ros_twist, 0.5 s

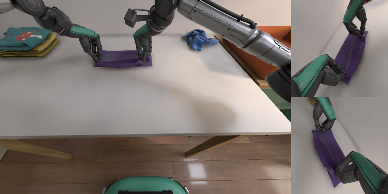R 649 11 835, -1 -2 -100, 81 58 -2, 1, tips 19 36 125, 21 52 126, 9 51 126, -13 47 122, -28 49 110. L 648 207 833, 1 -1 -100, -82 57 -1, 0, tips 14 -39 124, 22 -54 126, 5 -53 126, -13 -47 122, -28 -49 109. Base. Head 0 32. Camera 244 0 1088, 60 0 -80, 0 -100 0

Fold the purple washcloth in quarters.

right_twist: {linear: {x: 0.017, y: -0.001, z: -0.015}, angular: {x: 0.02, y: -0.02, z: 0.00}}
right_gripper: {position: 0.000}
right_thumb: {thumb_x: 0.000, thumb_y: 0.000, thumb_z: 0.000}
right_index: {index_x: 0.000, index_y: 0.000, index_z: 0.000}
right_middle: {middle_x: 0.000, middle_y: 0.000, middle_z: 0.000}
right_ring: {ring_x: 0.000, ring_y: 0.000, ring_z: 0.000}
right_little: {little_x: 0.000, little_y: 0.000, little_z: 0.000}
left_twist: {linear: {x: 0.014, y: 0.000, z: -0.013}, angular: {x: 0.00, y: 0.02, z: 0.00}}
left_gripper: {position: 0.000}
left_thumb: {thumb_x: 0.000, thumb_y: 0.000, thumb_z: 0.000}
left_index: {index_x: 0.000, index_y: 0.000, index_z: 0.000}
left_middle: {middle_x: 0.000, middle_y: 0.000, middle_z: 0.000}
left_ring: {ring_x: 0.000, ring_y: 0.000, ring_z: 0.000}
left_little: {little_x: 0.000, little_y: 0.000, little_z: 0.000}
cmd_vel: {linear: {x: 0.000, y: 0.000}, angular: {z: 0.000}}
head: {pan: 0.00, tilt: 0.00}
